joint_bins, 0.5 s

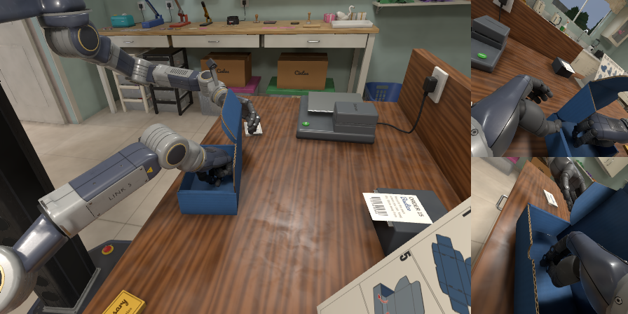R joints 39 48 -83 97 58 -54 -13, 467 9 16, 8 14 -99, 46 87 16, 0, tips 15 49 115, 25 46 124, 5 46 123, -10 42 60, -21 40 55. L joints 75 57 -95 89 126 -35 2, 523 156 107, 0 -94 -34, -100 -1 0, 49, tips 15 -15 124, 21 -79 126, 4 -79 126, -12 -80 121, -27 -82 109. Torso joints 481. Base. Camera 589 -541 448, -10 84 -54, 100 9 -4

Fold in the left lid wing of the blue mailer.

128 128 128 128 128 128 128 0 128 128 128 128 128 128 128 128 128 128 128 128 128 128 128 100 131 119 133 115 164 149 134 128 131 128 128 126 128 128 127 127 128 128 128 128 128 128 128 128 128 128
